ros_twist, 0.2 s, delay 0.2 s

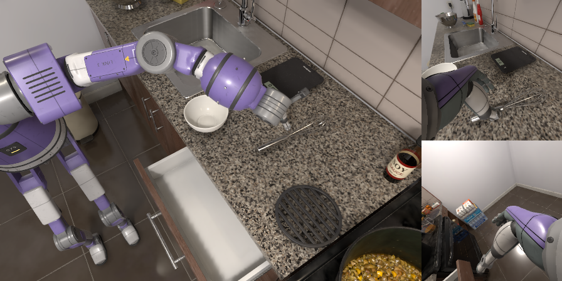R 477 -43 1186, 44 69 -57, 70 -66 -27, 96, tips 15 -12 123, 21 106 124, 4 106 125, -13 107 122. L 395 721 1020, 22 42 -88, 97 -14 18, 52, tips 15 -14 124, 21 -80 125, 4 -81 125, -12 -81 122. Camera 780 269 1719, -51 28 -81, 53 85 -4

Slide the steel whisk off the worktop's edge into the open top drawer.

right_twist: {linear: {x: 0.000, y: 0.000, z: 0.000}, angular: {x: 0.00, y: 0.00, z: 0.00}}
right_gripper: {position: 0.096}
right_thumb: {thumb_x: 0.000, thumb_y: 0.000, thumb_z: 0.000}
right_index: {index_x: 0.000, index_y: 0.000, index_z: 0.000}
right_middle: {middle_x: 0.000, middle_y: 0.000, middle_z: 0.000}
right_ring: {ring_x: 0.000, ring_y: 0.000, ring_z: 0.000}
left_twist: {linear: {x: 0.001, y: 0.000, z: 0.000}, angular: {x: 0.00, y: 0.00, z: 0.00}}
left_gripper: {position: 0.052}
left_thumb: {thumb_x: 0.000, thumb_y: 0.000, thumb_z: 0.000}
left_index: {index_x: 0.000, index_y: 0.000, index_z: 0.000}
left_middle: {middle_x: 0.000, middle_y: 0.000, middle_z: 0.000}
left_ring: {ring_x: 0.000, ring_y: 0.000, ring_z: 0.000}
